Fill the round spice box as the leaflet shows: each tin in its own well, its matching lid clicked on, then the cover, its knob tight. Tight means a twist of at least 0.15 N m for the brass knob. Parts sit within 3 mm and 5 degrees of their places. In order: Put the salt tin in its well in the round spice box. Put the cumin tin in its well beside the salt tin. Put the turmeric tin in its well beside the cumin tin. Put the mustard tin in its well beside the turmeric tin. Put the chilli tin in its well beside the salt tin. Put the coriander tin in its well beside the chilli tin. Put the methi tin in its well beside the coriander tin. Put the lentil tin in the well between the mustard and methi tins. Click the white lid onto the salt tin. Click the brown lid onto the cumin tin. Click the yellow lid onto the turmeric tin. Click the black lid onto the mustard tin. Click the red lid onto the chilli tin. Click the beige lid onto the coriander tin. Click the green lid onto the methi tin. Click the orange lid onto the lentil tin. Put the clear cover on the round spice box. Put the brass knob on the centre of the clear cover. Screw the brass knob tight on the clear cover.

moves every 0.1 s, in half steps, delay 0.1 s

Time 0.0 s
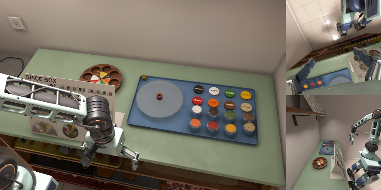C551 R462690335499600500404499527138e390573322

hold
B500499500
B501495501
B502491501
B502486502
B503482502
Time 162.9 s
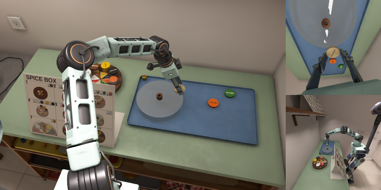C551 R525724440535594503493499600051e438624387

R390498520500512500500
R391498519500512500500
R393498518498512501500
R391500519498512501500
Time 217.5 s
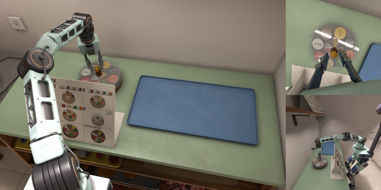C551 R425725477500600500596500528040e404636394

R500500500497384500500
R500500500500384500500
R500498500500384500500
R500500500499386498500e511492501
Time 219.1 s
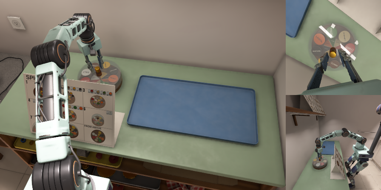C551 R425725477500600500425500433040e419627394

R499500498499384498500
R500500500499386498500
R501500502500386500500
R500500500498384501500
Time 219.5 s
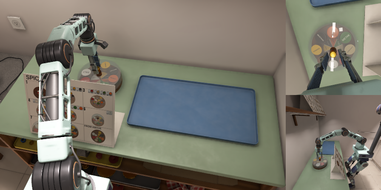C551 R425725477500600500492500400040e423626394

R499500498499386498500
R500502500499386498500
R500500500500386500500
R500500500498384501500
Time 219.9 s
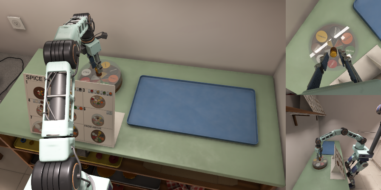C551 R425725477500600500579500438040e428626394

R500500500500392500500e514500501
R500502500500434500500
R498500501500476500460
R500500500
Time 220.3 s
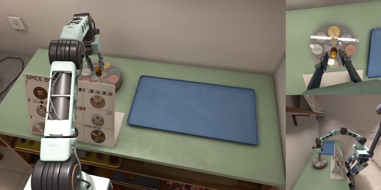C551 R425724477500600500600500496040e432626394

hold
hold
R497498500500500500500
hold
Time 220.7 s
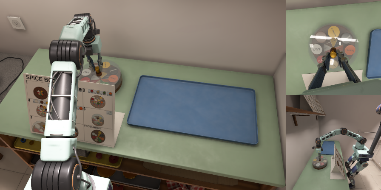C551 R425725477500600500600500496026e432626394

R497498500500508500500
R497498500500548500500
R497498500501592502500
R497498500501612502500
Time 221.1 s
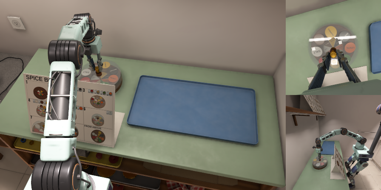C551 R425725477500600500598500481025e431626394

R497498500500618500500
R497498500500616500500
R497498500501616502500
R497498500501616502500
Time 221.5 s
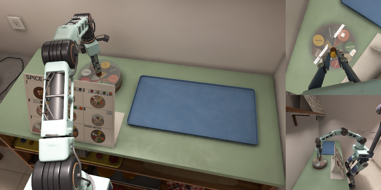C551 R425725477500600500551500414025e427626394

R497498500500616500500e470504498
R499498498500618500500
R499498498502616499500
R499498498502616499500
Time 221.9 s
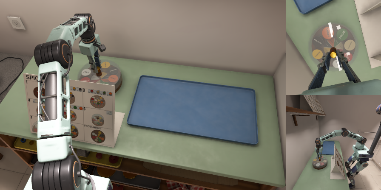C551 R425725477500600500456500410025e422627394

R499498498501616502500
R499498498501616502500
R499498498500618500500
R497498497500614500500
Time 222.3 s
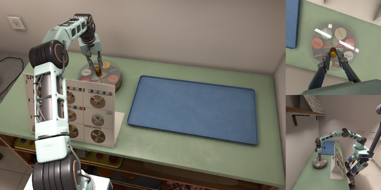C551 R425725477500600500403500477025e418628394

R497498497501614502500e473508499
R497498497501616502500
R496498498500618500500
R496498498501616502500
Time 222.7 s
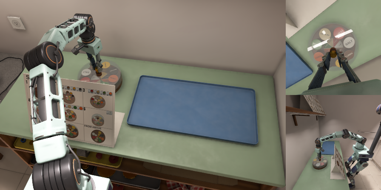C551 R425725477500600500420500560025e413630394

R496498498501616502500
R496498498501616502500
R496498498501616502500
R496498498501616502500
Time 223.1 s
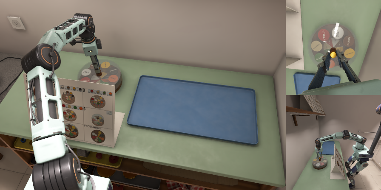C551 R426725477500600500495500600025e409632394

R496498498501616502500e479514499
R497498500503614500500
R497498500502614499500
R497498500501616502500
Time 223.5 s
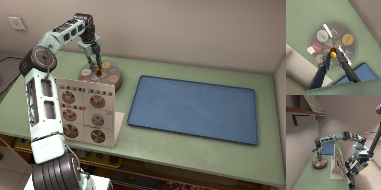C551 R426725477500600500573500569025e406635394

R497498500503608500500
R497498500502566499500
R497498500500524500500
hold
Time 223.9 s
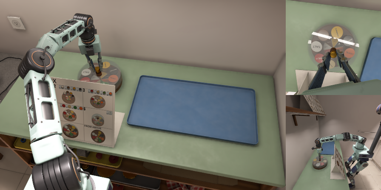C551 R426725477500600500599500512025e404636394

hold
R497500500500498500514
R497502500500490500500
R499502498500450500500
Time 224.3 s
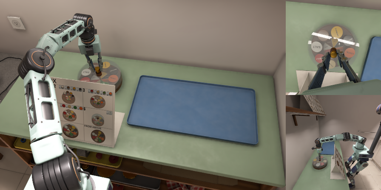C551 R425725477500600500599500513032e404637394

R503500500499408498500
R503498500499390498500e510494502
R500500500497386500500
R500500500497386500500
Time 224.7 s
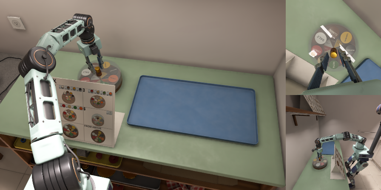C551 R425726477500600500569500572040e405635394

R503498500500384500500
R500500500500384500500
R499500498499384498500
R500500500497386500500e514494501
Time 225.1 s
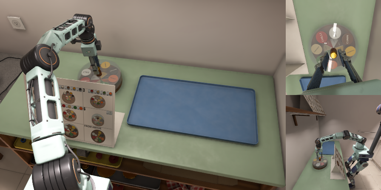C551 R425726477500600500489500599040e409632394

R500500500498384501500
R500500500500386500500
R502498499499386498500
R500498500499384498500
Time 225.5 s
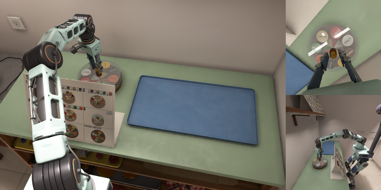C551 R425726477500600500423500564040e412630394

R501500502499386498500
R500500500497386500500e516498500
R500500500497384500500
R500500500498386501500
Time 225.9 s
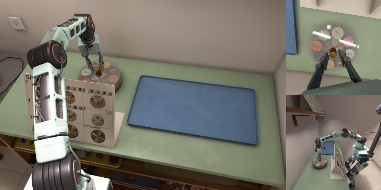C551 R425725477500600500404500471040e416628394

R501498502500384500500
R500500500500384500500
R499500498499384498500
R500500500499386498500
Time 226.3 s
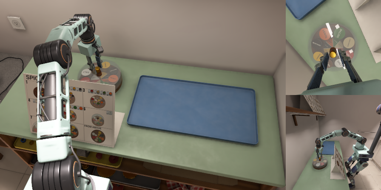C551 R425725477500600500461500408040e421627394

R500500500500386500500
R500500500500384500500e516496500
R500498500499384498500
R497500500497386500500
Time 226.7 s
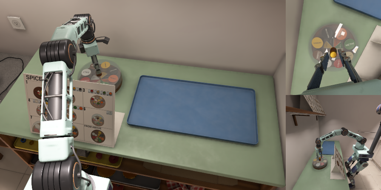C551 R425725477500600500546500411040e426626394

R500500500498388501500
R503500500500386500500
R500498500500392500500
R497500500500434500500
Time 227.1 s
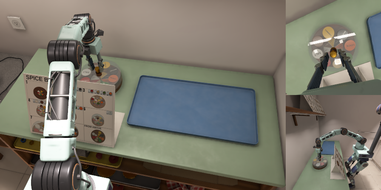C551 R425725477500600500595500467040e431626394

R500502500500478500460
R500500500
hold
hold
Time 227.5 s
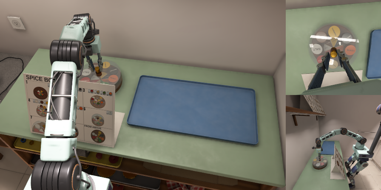C551 R425725477500600500600500497026e432626395

hold
hold
R497500500500508500500
R497500500500550500500
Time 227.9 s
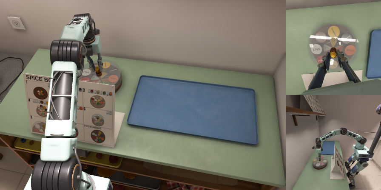C551 R425725477500600500600500496025e432626395

R497500500501592502500
R497500500501612502500
R497500500501616502500e470498498
R497500500500616500500
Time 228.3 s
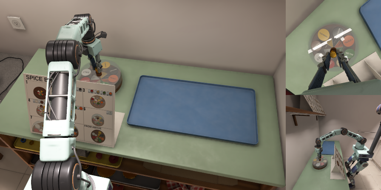C551 R425725477500600500575500434025e430626394

R497500500500616500500
R499500498500614500500
R499500498500614500500
R499500498500616500500
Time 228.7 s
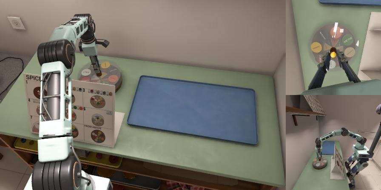C551 R425725477500600500498500400025e424627394

R499500498501616502500
R499500498501616502500
R499502498500614500500
R499502498500616500500e470508498
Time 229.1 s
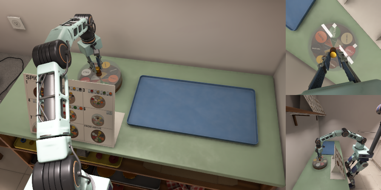C551 R425725477499600500421500438025e420627394

R497502497500614500500
R497502497500614500500
R497502497500616500500
R497502497500616500500
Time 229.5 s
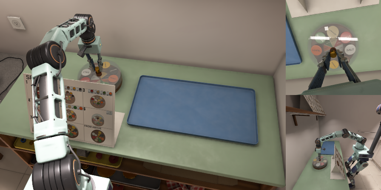C551 R425726478500600500402500520025e415629394

R497502497500614500500
R497502497501616502500
R496502498501614502500
R496504498501614502500e477516500
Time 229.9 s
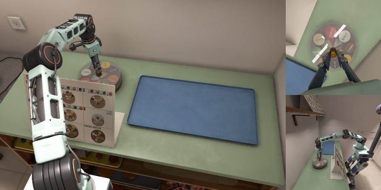C551 R426726477500600500444500583025e411631394

R496504498501616502500
R496504498501616502500
R496504498501614502500
R496504498501614502500
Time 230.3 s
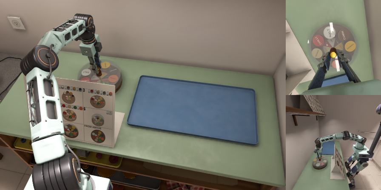C551 R426726477500600500528500596025e408634394

R496504498500614500500
R497504500500616500500
R497504500500608500500e483518498
R497504500502566499500
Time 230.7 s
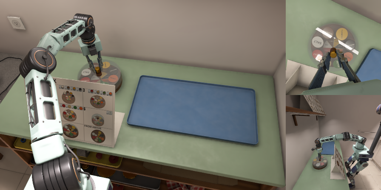C551 R426726477500600500595500531025e405636394

hold
hold
hold
R497504500500500500515
hold
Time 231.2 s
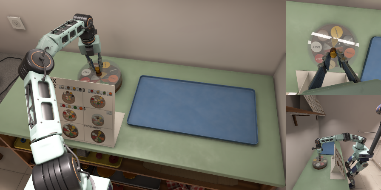C551 R426726477500600500599500512025e403637394

hold
hold
hold
hold
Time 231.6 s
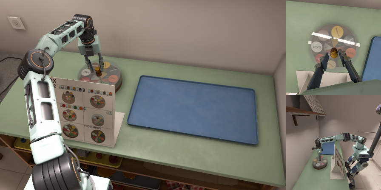C551 R425726477500600500599500512040e403638394

R500500500500474500500
R500500500500426500500
R500498500497394500500
R501498502497388500500
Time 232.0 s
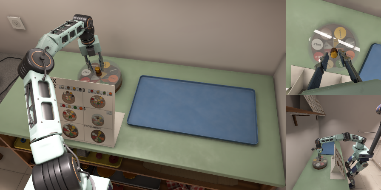C551 R425726477500600500593500537040e404636394

R500500500500384500500
R500500500500384500500e509488498
R500498500499384498500
R500500500499384498500
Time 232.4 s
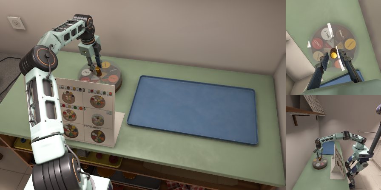C551 R425726477500600500532500595040e407634394

R500498500498386501500
R502498499498386501500
R500500500499384498500e511492501
R500500500499384498500
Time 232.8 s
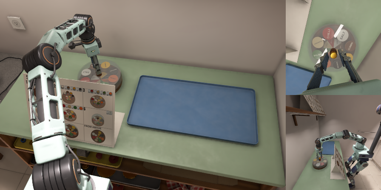C551 R425726477500600500448500585040e411631394

R498500501499384498500
R501498502500386500500
R500500500498384501500
R500500497497386500500
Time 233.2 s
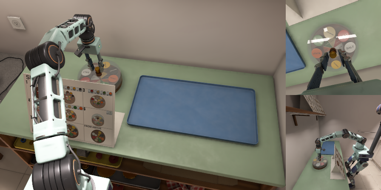C551 R425726477500600500401500514040e415629394

R500500500499384498500
R500498500500384500500e514494499
R500500500500386500500
R500500500499386498500
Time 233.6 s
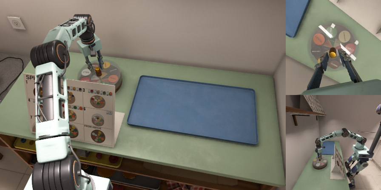C551 R425726477500600500426500433041e419627394

R500498500499386498500
R500498500500386500500
R500500500500386500500
R500500500499386498500
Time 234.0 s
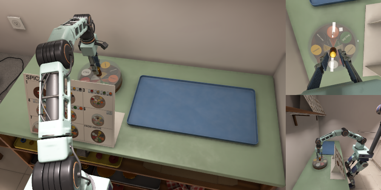C551 R425725477500600500504500400040e424626394

R500500500499384498500
R500500500497384500500e516502500
R500500500497384500500
R498500501500386500500
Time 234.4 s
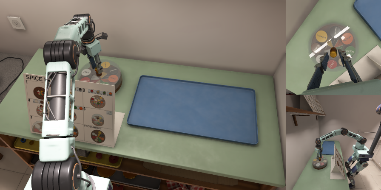C551 R425725477500600500572500431041e428626394

R501500502500412500500
R500498500500458500500
R500500500500490500460
hold
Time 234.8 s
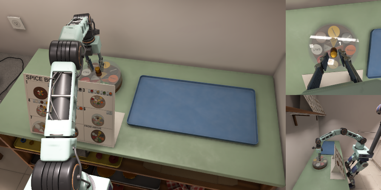C551 R425725477500600500600500496041e431627395

hold
hold
R497500500
hold
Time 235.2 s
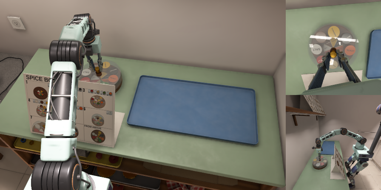C551 R425725477500600500600500497026e432627395

R497500500500526500500
R497500500501574502500
R497500500501606502500
R497500500501614502500
